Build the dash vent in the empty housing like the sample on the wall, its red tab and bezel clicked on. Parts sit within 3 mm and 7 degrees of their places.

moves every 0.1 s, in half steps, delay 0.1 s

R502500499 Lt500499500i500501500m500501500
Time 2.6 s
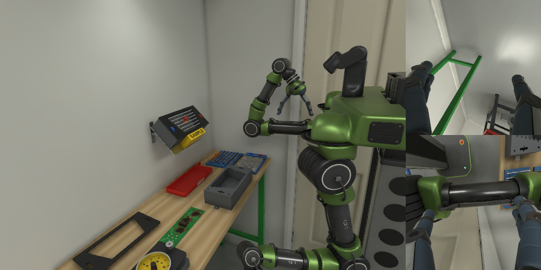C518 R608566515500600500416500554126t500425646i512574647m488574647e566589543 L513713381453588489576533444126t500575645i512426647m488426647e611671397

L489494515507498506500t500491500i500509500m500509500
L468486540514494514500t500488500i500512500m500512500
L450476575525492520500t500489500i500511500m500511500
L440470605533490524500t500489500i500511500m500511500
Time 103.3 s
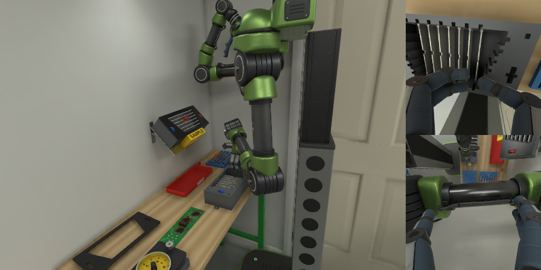C518 R548491555500600500409500541126t500425646i512574647m488574647e503514576 L538633511493599488551513585013t500515629i512486631m488486631e544599421

L582502629525500486500
L584508628517500489500
L586514628510500494500
L586520630
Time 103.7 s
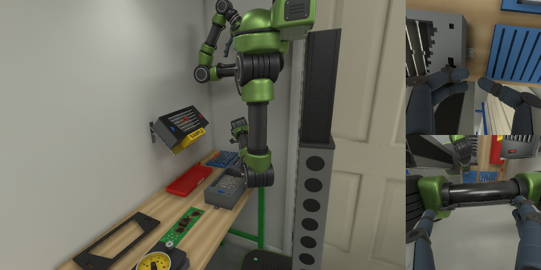C518 R548491555500600500409500541126t500425646i512574647m488574647e503514576 L552634533500600498551501586013t500515629i512486631m488486631e542601436

L588522627
L588522627
L587522625
L581522621
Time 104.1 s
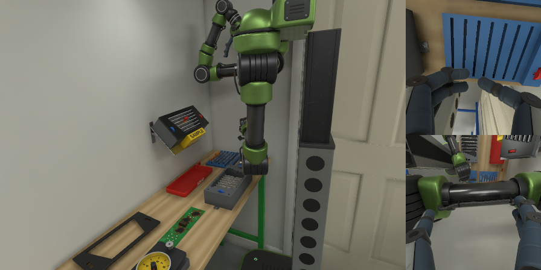C518 R549491555500600500409500541126t500425646i512574647m488574647e502514576 L567638555500600499551501586013t500515629i512486631m488486631e545598456

L575520611
L562518594
L552518579
L540518564
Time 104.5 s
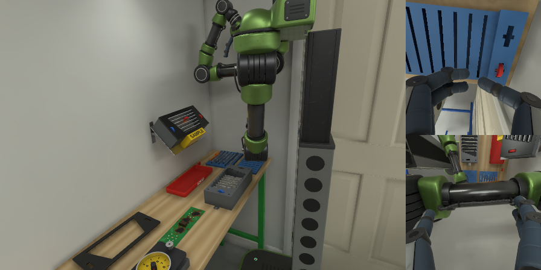C518 R549491555500600500409500541126t500425646i512574647m488574647e502514576 L579642572500600499551501586013t500515629i512486631m488486631e551592473

L533516554
L520510535
hold
hold
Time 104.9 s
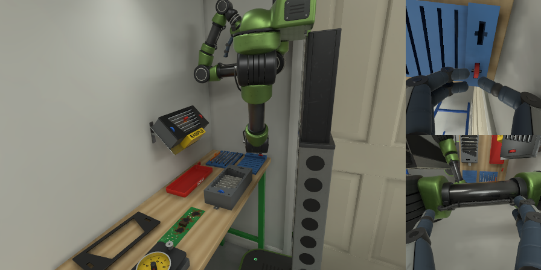C518 R549491555500600500409500541126t500425646i512574647m488574647e502514576 L583644580500600499551501586013t500515629i512486631m488486631e554588481

hold
hold
hold
L502514499
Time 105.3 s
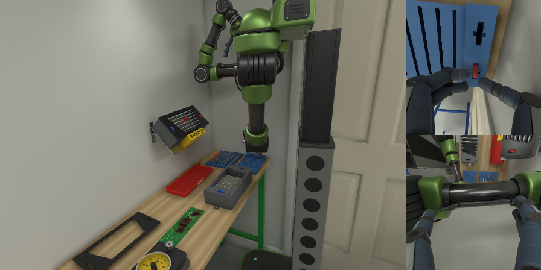C518 R548491555500600500409500541126t500425646i512574647m488574647e502514576 L583644580500600500551500586013t500515629i512486631m488486631e553588481

L503526501
L503534501
L502530499
L501520497
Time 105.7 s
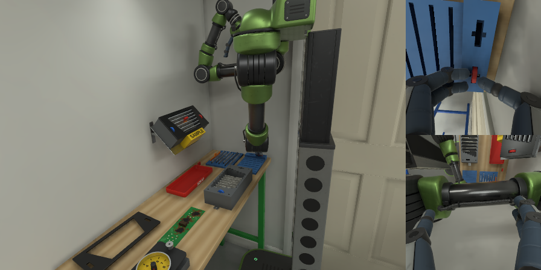C518 R549491555500600500409500541126t500425646i512574647m488574647e502514576 L583649580500600500551500586013t500515629i512486631m488486631e554587481

hold
L501502497
hold
Lt500496501i500506500m500505500
hold
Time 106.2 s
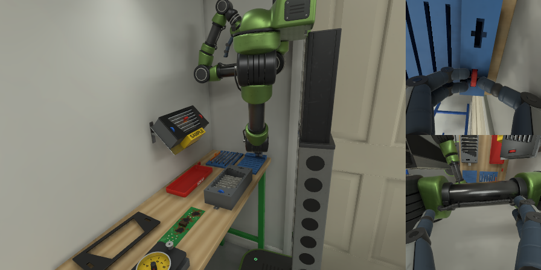C518 R549491555500600500409500541126t500425646i512574647m488574647e502514576 L583650580500600500551500586011t500514629i512487631m488486631e554587481

Lt500496501m500505500
Lt500496500i500506499m500506499
Lt500499500i500502499m500501499
Lt500497498i500503498m500502498
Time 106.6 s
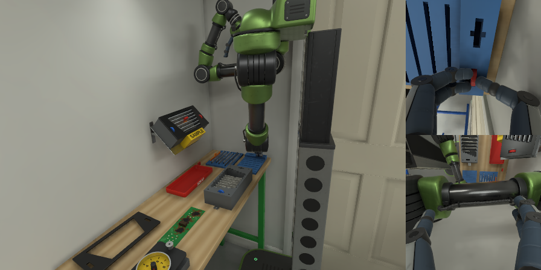C518 R549491555500600500409500541126t500425646i512574647m488574647e502514576 L584650580500600500551500586004t500512630i512491632m488491631e554587482

Lt500494496i500505497m500504497
Lt500493495i500505496
Lt500493496i500505497
hold
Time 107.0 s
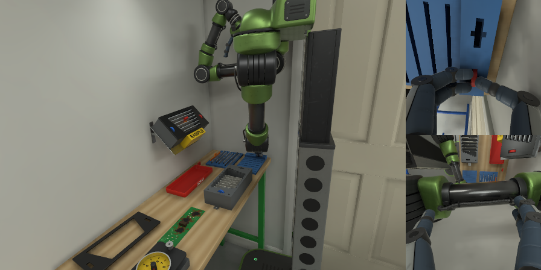C518 R549491555500600500409500541126t500425646i512574647m488574647e502514576 L583650580500600500551500586003t500511628i512491631m488491630e554587481

hold
hold
L501486497i500506497
L499470496
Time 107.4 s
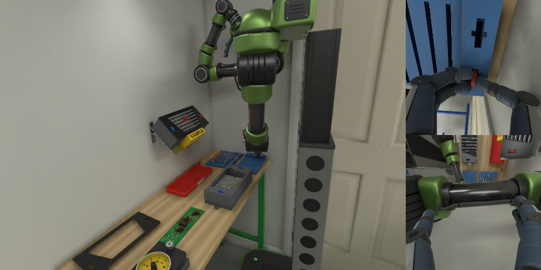C518 R549491555500600500409500541126t500425646i512574647m488574647e502514576 L583650580500600500551500586003t500510628i512491631m488491630e554587481

L495454487
L486448475
L477448457498500501500
L464452441493500505500
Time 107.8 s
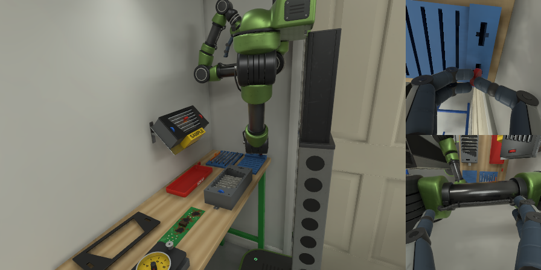C518 R549491555500600500409500541126t500425646i512574647m488574647e502514576 L581642577500600500551500586001t500509628i512492631m488491630e552589478

L448460419484500508500
L434470401477500513500
L421476385472500517500
L416476376469500519500
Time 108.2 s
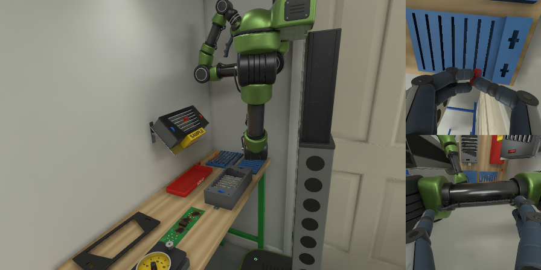C518 R549491555500600500409500541126t500425646i512574647m488574647e502514576 L571636562494599490551512585001t500509628i512492631m488491630e549594469

L412476373467500519500
L412478373467500519500
L413478375467500519500
L419480379469500519500
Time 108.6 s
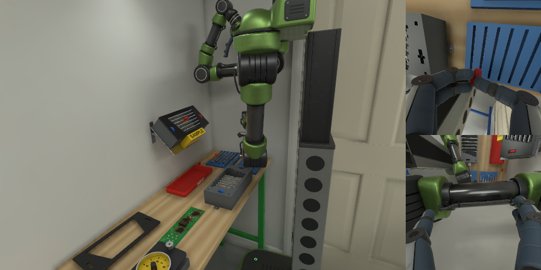C518 R549491555500600500409500541126t500425646i512574647m488574647e503514577 L556632541484595472549532581001t500509628i512492631m488491630e545597459

L429488394475500514500
L443498408483500511500
L453508424
L465512436
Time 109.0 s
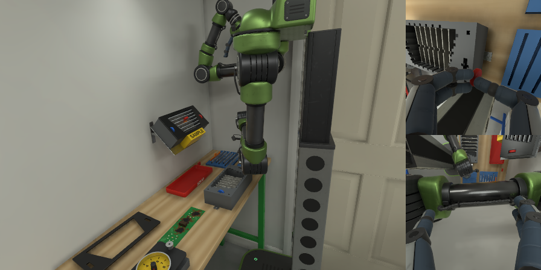C518 R548491555500600500409500541126t500425646i512574647m488574647e503514577 L544631524477590462546544577001t500509628i512492631m488491630e543599450

L477510457
hold
L497500493498500501500
hold
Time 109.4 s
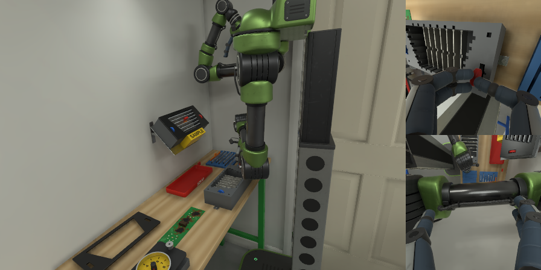C518 R548491555500600500409500541126t500425646i512574647m488574647e503514577 L541632519477589461546545577001t500509628i512492631m488491630e542600445

hold
L500508500498498501500
L500514500496498501500
L500520500
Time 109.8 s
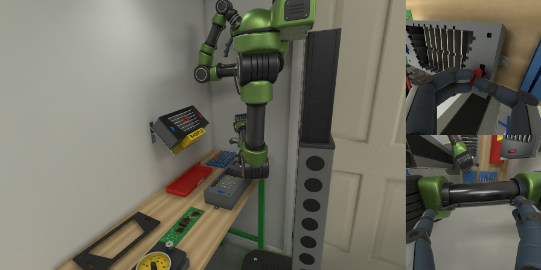C518 R549491555500600500409500541126t500425646i512574647m488574647e503514577 L541634519477589460545547576001t500509628i512492631m488491630e542600445

L502520499
L502522499
L502520499
L502514499
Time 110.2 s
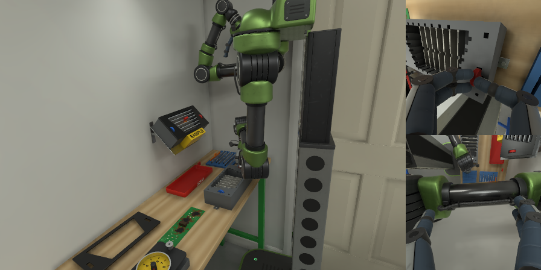C518 R549491555500600500409500541126t500425646i512574647m488574647e503514577 L541637519477588459545547576001t500509628i512492631m488491630e542600445

Lt500496498i500506496m500504498
L501502497
hold
hold
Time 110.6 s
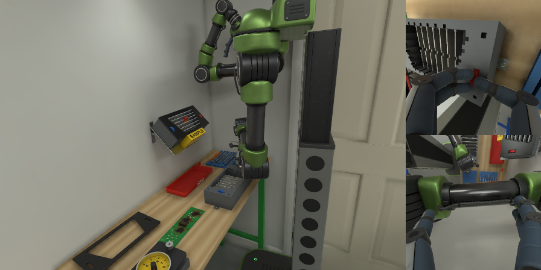C518 R548491555500600500409500541126t500425646i512574647m488574647e503514577 L541638519477588459545547576001t500509628i512492631m488491630e542600445

Lt500498499i500503498m500502499
L501496497t500500499i500501500m500501500
L502488499t500502500i500498500m500498500
L502480499t500503500i500497500m500497500
L503474501t500504501i500496500m500496500
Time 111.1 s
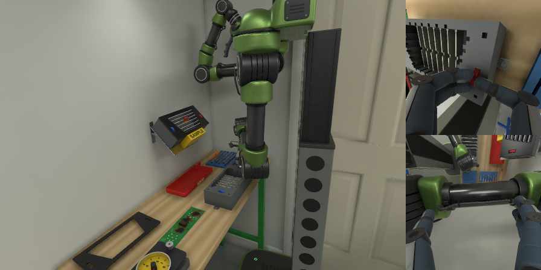C518 R548491555500600500409500541126t500425646i512574647m488574647e503514577 L541637519477588459545547576004t500511628i512491631m488490630e542600445

L503472501i500495500m500496500
L503480501
Lt500502501
hold
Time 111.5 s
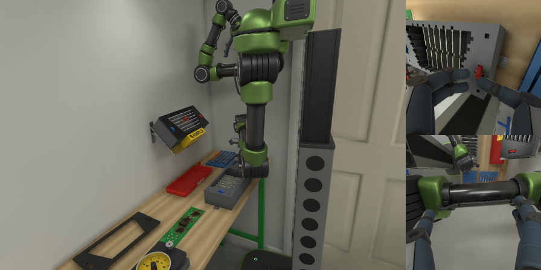C518 R549491555500600500409500541126t500425646i512574647m488574647e503514577 L541633520477588459545547576011t500514629i512486631m488486630e542600446

L501498497
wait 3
L496492489518500491500
L490484478533500481500
L483474468549500472500
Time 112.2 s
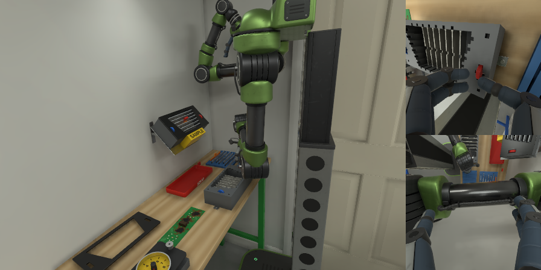C518 R549491556500600500409500541126t500425646i512574647m488574647e503514577 L541632519481592466547539579012t500515629i512486631m488486630e542600441

L483472466554502468500
L485474467551502472500
L490478474541500478500
L494486485525500486500
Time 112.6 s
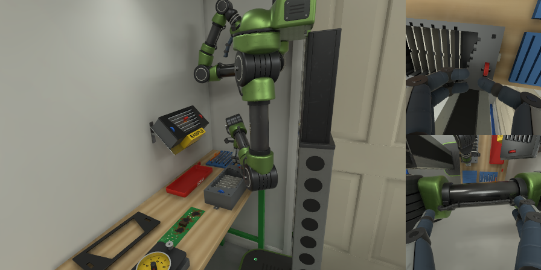C518 R548491555500600500409500541126t500425646i512574647m488574647e503514577 L538628514497600495551506586012t500515629i512486631m488486630e544600422

L498494494512500493500
hold
L502500499
hold
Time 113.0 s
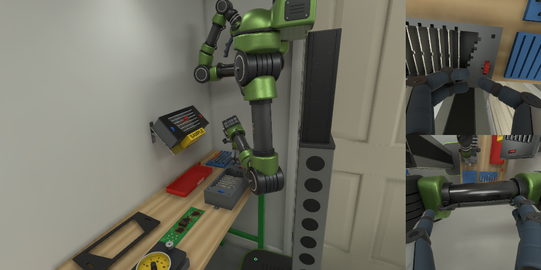C518 R548491555500600500409500541126t500425646i512574647m488574647e503514577 L538627514501600500551500586012t500515629i512486631m488486630e545599419

Lt500501501m500499501
Lt500508507i500493506m500493507
Lt500526517i500475516m500475516
Lt500546517i500459517m500459517
Lt500548510i500452510m500452510
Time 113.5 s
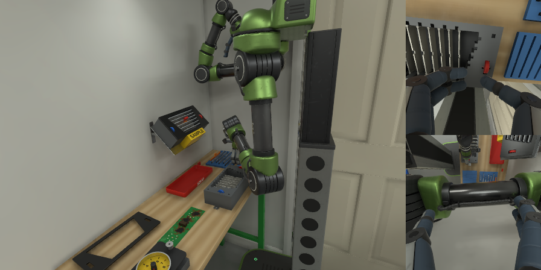C518 R548491555500600500409500541126t500425646i512574647m488574647e503514577 L538627514500600500551500586041t500530641i512472642m488473642e545599419

hold
Lt500520497i500477497m500477497
Li500490498
hold
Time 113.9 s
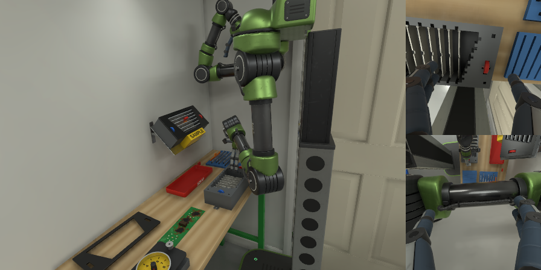C518 R548491555500600500409500541126t500425646i512574647m488574647e503514577 L538627514500600500551500586126t500572646i512429647m488430647e545599419

L501500502501502502500t500497500i500504500m500504500
L491500514504510511500t500488500i500512500m500512500
L481500533510520520500i500512500m500512500
L467498558516536535500t500490499i500511499m500511499
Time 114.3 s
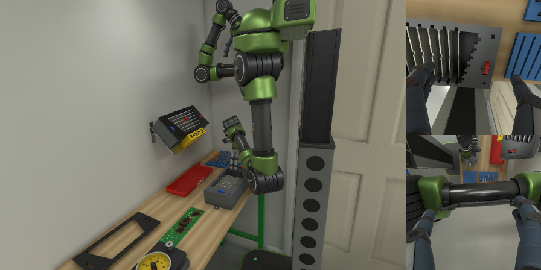C518 R548491555500600500409500541126t500425646i512574647m488574647e503514577 L537627515497600501554501584116t500567646i512435647m488435647e545599420

L456494579522548547500t500490500i500511500m500511500
L450490592523556555500t500489500i500511500m500512500
L448484599525558559500t500488500i500512500m500512500
L453478602521558560500t500489500i500512500m500512500
